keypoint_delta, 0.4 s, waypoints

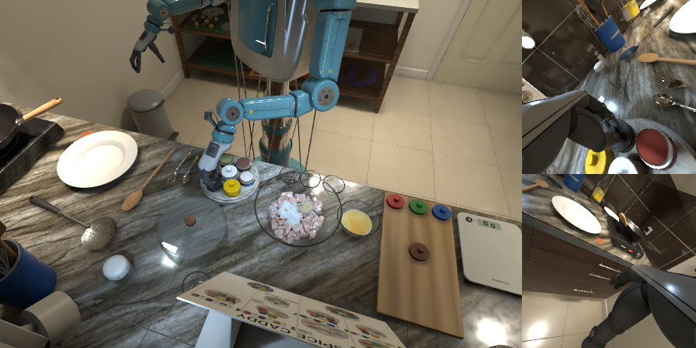R -482 693 1169, 0 100 0, -79 0 -62, 96, tips 15 -12 123, 21 106 124, 4 106 125. L -156 728 574, 0 100 0, 49 0 87, 7, tips 14 -35 124, 24 -56 125, 6 -57 125. Base. Camera 796, -1 78 63, 100 1 0

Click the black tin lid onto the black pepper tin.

R500500500 L500494500498499494504499506t503483494i499506498m500508497
